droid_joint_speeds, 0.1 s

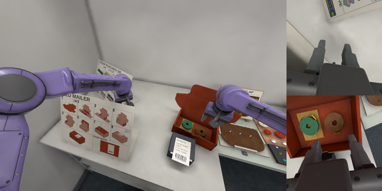R joints 106 82 81 124 -60 -111 111, 443 -351 162, 17 -12 -98, -55 -84 0, 55. L joints 127 7 37 82 -39 -63 88, 606 101 130, 25 10 -96, 35 -94 0, 35. Torso joints 730. Base. Head -2 42. Camera 134 -3 632, 74 -3 -67, -4 -100 0

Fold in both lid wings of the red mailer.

[0.00, 0.04, 0.00, 0.01, -0.01, 0.01, -0.03, 0.42, 0.00, -0.03, 0.01, -0.01, 0.01, -0.01, 0.02, 0.63, 0.000, 0.000, 0.000, -0.23, 0.00, 0.00]
